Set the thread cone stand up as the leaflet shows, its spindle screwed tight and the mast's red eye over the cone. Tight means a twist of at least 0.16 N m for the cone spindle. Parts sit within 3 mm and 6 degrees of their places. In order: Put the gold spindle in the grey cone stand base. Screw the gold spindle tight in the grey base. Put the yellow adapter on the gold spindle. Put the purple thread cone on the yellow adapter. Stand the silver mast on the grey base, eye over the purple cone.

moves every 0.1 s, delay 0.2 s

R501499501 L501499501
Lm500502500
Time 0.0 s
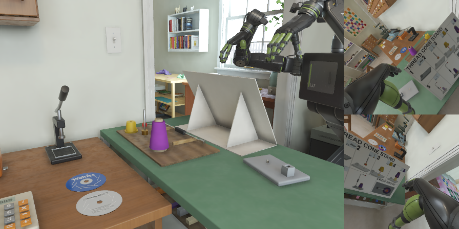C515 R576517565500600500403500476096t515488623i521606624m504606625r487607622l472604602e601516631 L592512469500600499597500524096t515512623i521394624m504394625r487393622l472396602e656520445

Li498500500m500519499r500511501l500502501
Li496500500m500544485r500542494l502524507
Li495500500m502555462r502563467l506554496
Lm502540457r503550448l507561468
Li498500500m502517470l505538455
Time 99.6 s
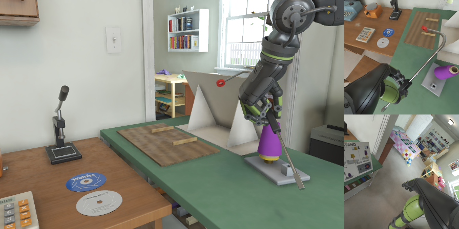C515 R653476554500600500428500570096t515488623i521606624m504606625r487607622l472604602e722476568 L554542390551584519585454473011t515468624i524442626m507441626r490457556l478458551e623480353

L509490508511508497500
L512489512513510497500
L514490514514510496500t500488497m500506497
L515491515514510496500
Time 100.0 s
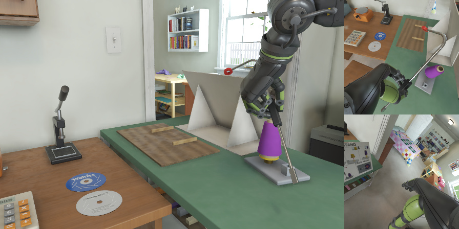C515 R652476554500600500428500570096t515488623i521606624m504606625r487607622l472604602e722476568 L556539392556579525580455461011t515468624i524442626m507441626r490457556l478458551e622481354

L516493517514510496500
L516494518513510496500
L517494518513510496500
L517495518514510496500
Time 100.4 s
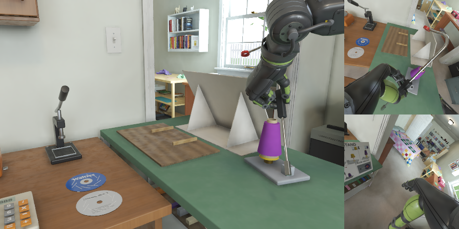C515 R653476554500600500428500570096t515488623i521606624m504606625r487607622l472604602e722476568 L563535400567568531568462438011t514468624i524442626m507441626r490457556l478458551e621482355

L517497519514510496500
L517499519514510496500
L517501518514511496500
L516503517514510496500
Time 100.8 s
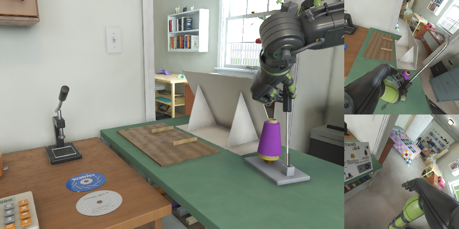C515 R653476554500600500428500570096t515488623i521606624m504606625r487607622l472604602e722476568 L571533408576556533555472421011t514468624i524442625m507441626r490457556l478458551e619484356

L514505516513510496500
L513508515513510496500
L510508512511509497500
L506507507508506498500t502488496
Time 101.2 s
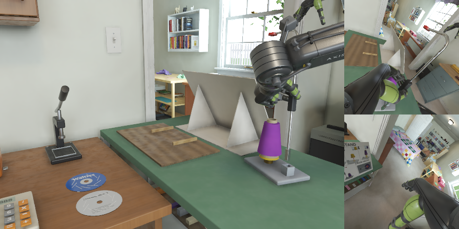C515 R653476554500600500428500570096t515488623i521606624m504606625r487607622l472604602e722476568 L577535416584544531540486410011t514468625i524442625m507441626r490457556l478458551e615488360

L504506503506504498500e496519508
L505507501505504498500e496520507
L504506501505504499500
L502504501504503499500
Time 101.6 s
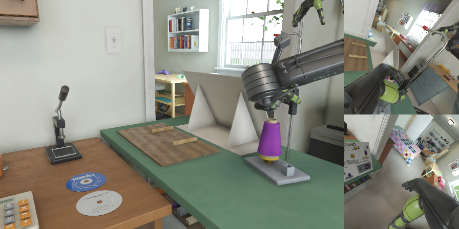C515 R653476554500600500428500570096t515488623i521606624m504606625r487607622l472604602e722476568 L579539418589537528532496405011t515468624i524442625m507441626r490457556l478458551e611495364

hold
hold
hold
hold
